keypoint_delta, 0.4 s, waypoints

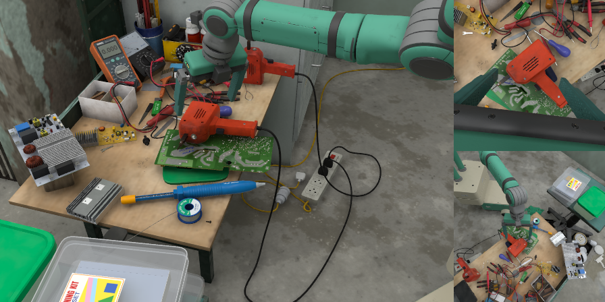R -66 672 954, -20 94 28, 89 5 46, 128. Camera 817, -1 65 76, 100 2 0

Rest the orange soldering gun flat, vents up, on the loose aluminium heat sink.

R484587523498498498496501500
